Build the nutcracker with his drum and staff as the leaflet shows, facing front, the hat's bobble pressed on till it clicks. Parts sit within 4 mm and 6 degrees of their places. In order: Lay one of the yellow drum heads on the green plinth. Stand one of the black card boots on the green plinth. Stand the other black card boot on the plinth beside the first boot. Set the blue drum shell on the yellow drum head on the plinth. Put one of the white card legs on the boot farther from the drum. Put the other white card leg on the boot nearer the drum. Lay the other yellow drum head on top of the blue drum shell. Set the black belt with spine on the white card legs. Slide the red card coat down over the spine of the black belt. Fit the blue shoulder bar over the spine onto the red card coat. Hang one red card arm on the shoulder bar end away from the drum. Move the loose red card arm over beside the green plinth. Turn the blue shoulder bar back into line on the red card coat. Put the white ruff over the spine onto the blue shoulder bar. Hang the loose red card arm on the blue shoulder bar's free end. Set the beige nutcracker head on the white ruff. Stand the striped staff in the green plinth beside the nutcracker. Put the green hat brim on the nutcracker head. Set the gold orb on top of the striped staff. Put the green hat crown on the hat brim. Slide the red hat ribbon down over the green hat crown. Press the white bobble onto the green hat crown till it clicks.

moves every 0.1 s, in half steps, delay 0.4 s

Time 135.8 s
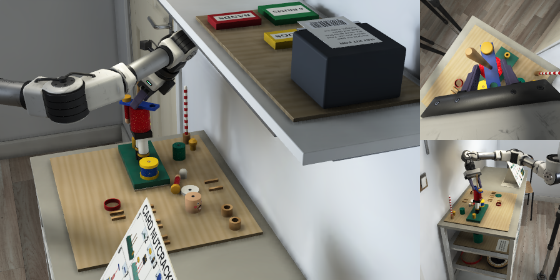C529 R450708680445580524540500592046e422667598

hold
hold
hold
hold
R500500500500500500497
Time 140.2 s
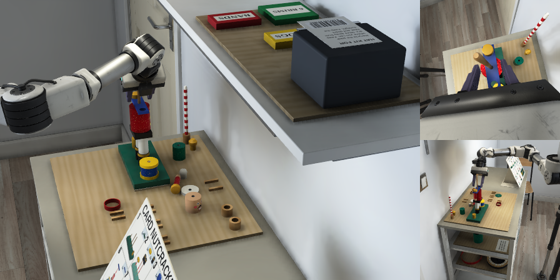C529 R451702679479580556594500535046e406660576

R530510474498486500500
R534530472498484500500
R540556469496480498500
R544578465496474498500
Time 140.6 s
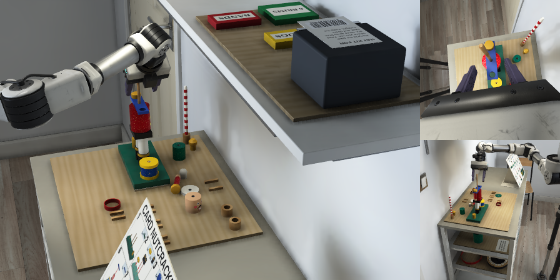C529 R453696674476581554591500542062e407659576

R544590465496470498500
R542594465496470498500
R542592465494470496500
R542592465494470496500
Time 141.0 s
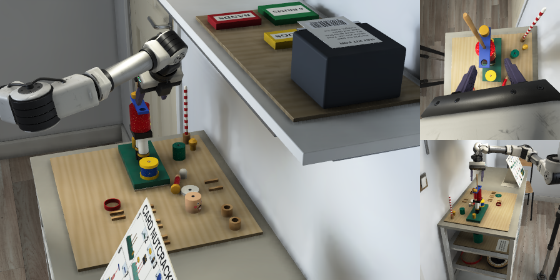C529 R462704667469582548583500555062e412666582

R542592465496470496500
R544592465496470496500
R542590467496470494500
R540584469496472494500
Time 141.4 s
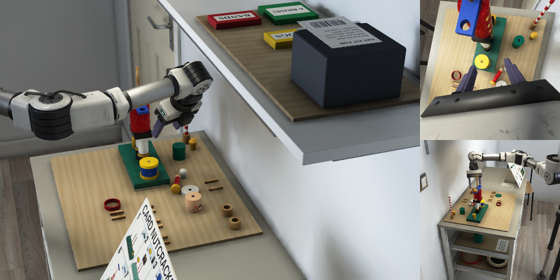C529 R472724659460584537569500573062e418675591

R532562476498480496500
R519540485498488496500
R511520493
R504506498498498498500
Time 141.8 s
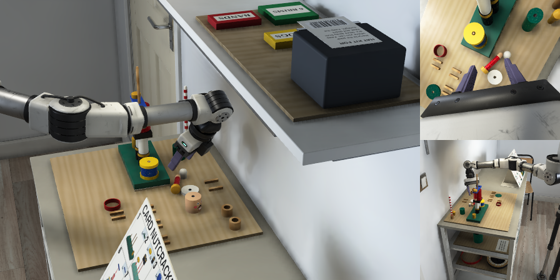C529 R480742653455585527553500585062e423681602

hold
R500498500500500500500
hold
hold
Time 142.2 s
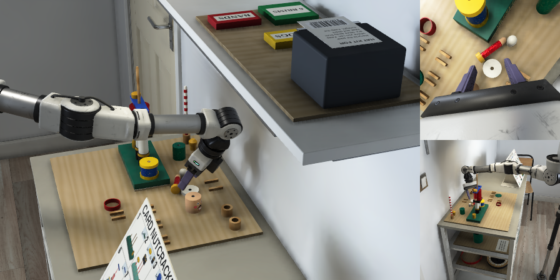C529 R485752649455587522544500590062e425685611

hold
R500514500
R502526500
R502532500
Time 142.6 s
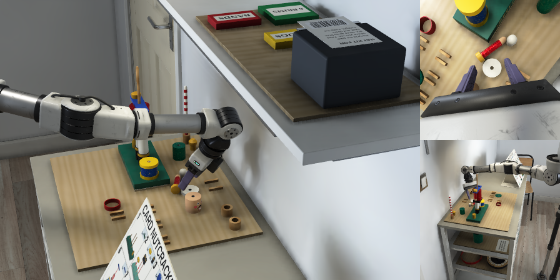C529 R485752649455587522543500590062e426685611

R500528500
R500518500
hold
hold
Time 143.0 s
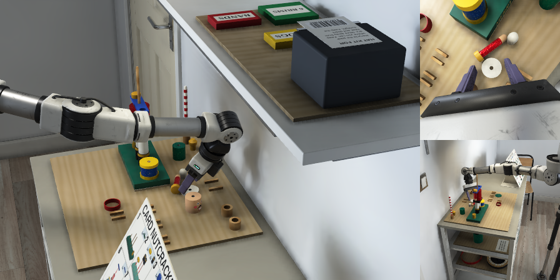C529 R485755649455587522543500590062e426687612

R500498500500500500483
hold
R500500500
hold
hold
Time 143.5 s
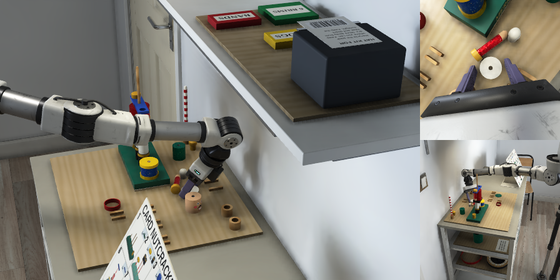C529 R485758649455587522543500590062e426689614

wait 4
R500502502
hold
hold
R498488500
R494472502
R486456501500506500500
R478446503500512500500e488468441
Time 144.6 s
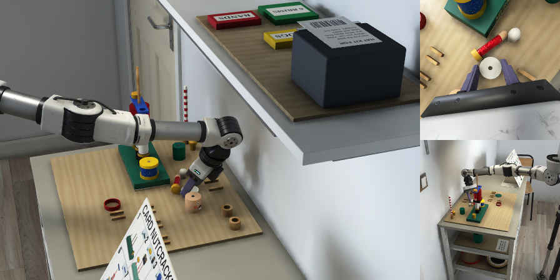C529 R485758649455587522543500590047e426688614

R474434504500522500500
R470424506500530500500
R467420508502534500500
R465418508502536502500
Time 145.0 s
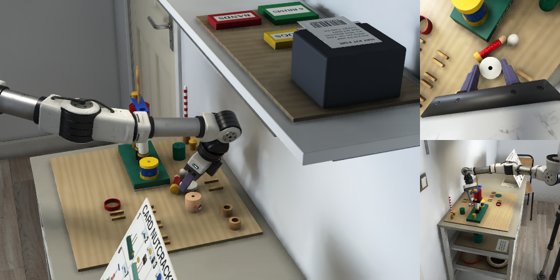C529 R483751649456587523546500589047e424684605

R467420508502536502500
R470418506500536500500
R468418506500536500500
R468418506502536502500
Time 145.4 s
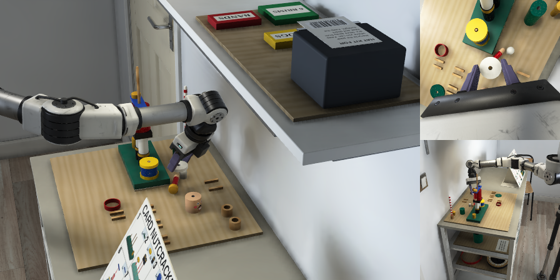C529 R476735651462587532564500576047e417676589

R468420506502536502500
R470420506500536500500e455448459
R470420506500536500500
R468420506502536502500
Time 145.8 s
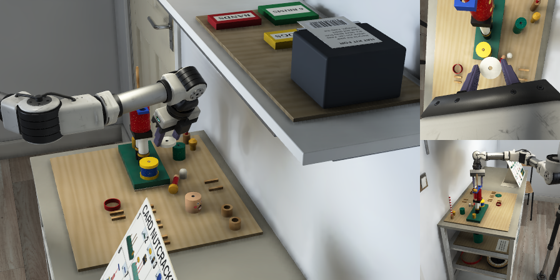C529 R469717652472587541583500556047e408667577

R469420508502536502500
R471420512500536500500
R472424526500536500500
R475434542500536500500
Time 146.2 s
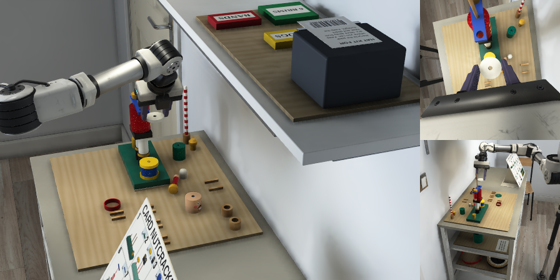C529 R463702653483587546594500535047e401659570

R486452561500534500500
R493468570502532500500e512472523
R498484556502524500500e519492519
R502494536502516500500e517504513
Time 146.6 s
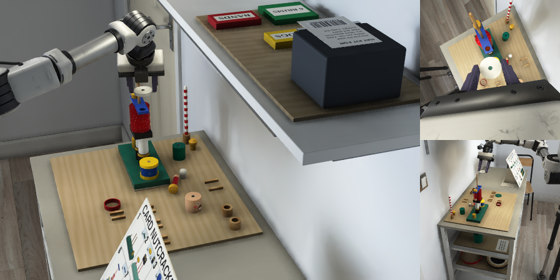C529 R455683657498587549600500504047e391644567

R503500518e512506507
Re506504502
R500500500500500500500
hold
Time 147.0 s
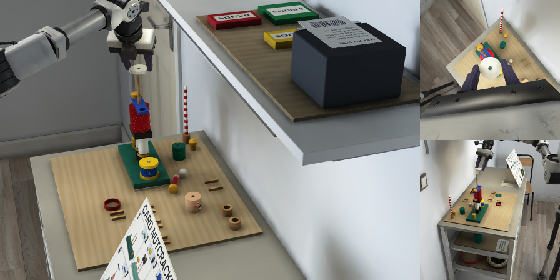C529 R454677669508587549599500485047e393639570

hold
hold
R495502516
R490502531
